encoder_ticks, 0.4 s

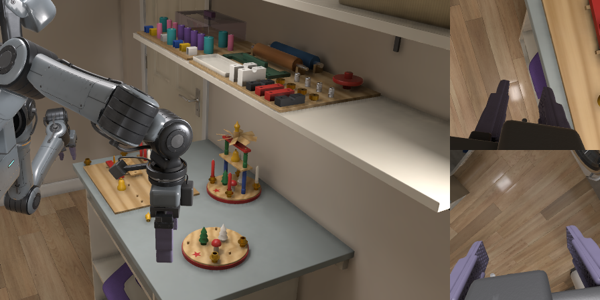R joints 141 -7 133 76 74 57 -147, 540 -374 503, 0 0 -100, 0 -100 0, 94. L joints -7 5 81 117 25 -100 -10, 45 704 156, 1 39 -92, 100 6 4, 37. Torso joints 608. Base. Camera 617 -1176 1043, 3 91 -41, 100 -1 4
3657,1966,3556,2915,2885,2694,372,94,1974,2107,2973,3384,2331,914,1936,37,608,0,0,2048

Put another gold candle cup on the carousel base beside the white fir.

3657,1966,3556,2915,2885,2694,373,94,1984,2186,3081,3251,2320,961,1883,37,608,0,0,2048
